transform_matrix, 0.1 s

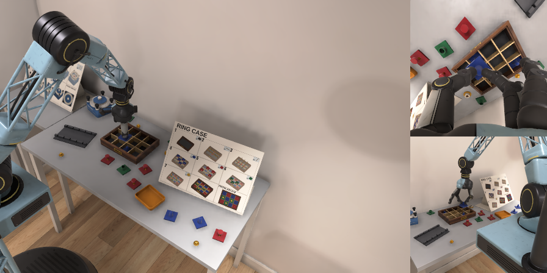R 640 -23 941, 3 5 -100, 66 75 5, 9, tips 0 -16 176, 30 96 176, 0 16 177, -30 100 174. Camera -209 -905 1987, 67 35 -65, 54 -83 11
matrix: -0.752 0.658 0.029 0.640 0.659 0.751 0.045 -0.023 0.008 0.053 -0.999 0.941; gripper: 0.009; thumb: 0.000 -0.016 0.176; index: 0.030 0.096 0.176; middle: 0.000 0.016 0.177; ring: -0.030 0.100 0.174

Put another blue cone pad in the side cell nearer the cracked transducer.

matrix: -0.734 0.675 0.068 0.704 0.678 0.735 0.023 -0.025 -0.035 0.063 -0.997 0.931; gripper: 0.000; thumb: 0.000 -0.008 0.173; index: 0.030 0.095 0.176; middle: 0.000 0.004 0.173; ring: -0.030 0.099 0.175
